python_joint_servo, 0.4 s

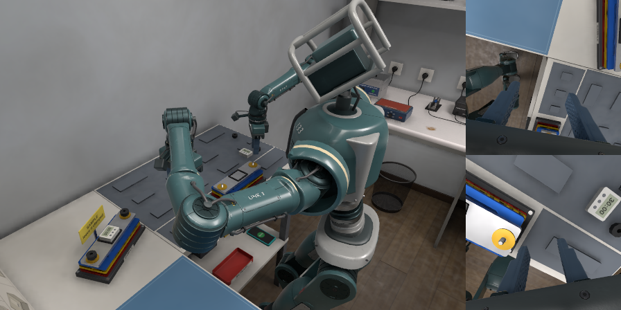R joints 108 61 -118 127 -90 75 35, 357 -235 104, 0 1 -100, 50 -87 0, 38. L joints 114 67 -95 120 -73 100 -48, 366 278 250, 0 0 -100, 98 -22 0, 63. Torso joints 421. Base. Camera -73 918 849, 35 -77 -54, -91 -42 2
right.servo_j([1.885, 1.056, -2.052, 2.218, -1.572, 1.308, 0.606])
right.gripper.move(0.038)
left.servo_j([1.986, 1.168, -1.652, 2.098, -1.275, 1.745, -0.840])
left.gripper.move(0.063)
torso.move(0.421)
base.move(0.000, 0.000, 0.000)

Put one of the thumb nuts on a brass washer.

right.servo_j([1.881, 1.190, -2.045, 2.132, -1.570, 1.352, -0.170])
